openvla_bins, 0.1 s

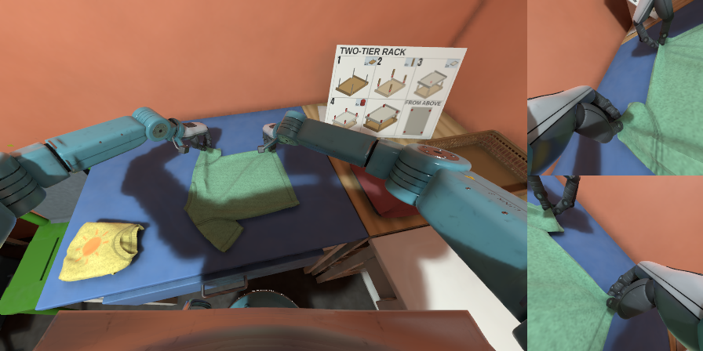R 23 -99 697, -2 52 85, -31 -81 49, 0, tips 16 44 122, 22 54 124, 4 53 123. L -214 -99 690, 3 53 85, -49 75 -45, 0, tips 16 -46 121, 21 -57 125, 5 -53 123. Base. Head 0 55. Camera 1314, 0 -57 -82

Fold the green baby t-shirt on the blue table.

128 127 126 131 127 129 0 128 128 128 128 128 128 128 128 128 126 126 126 132 127 125 1 128 128 128 128 128 128 128 128 128 128 128 128 128 128
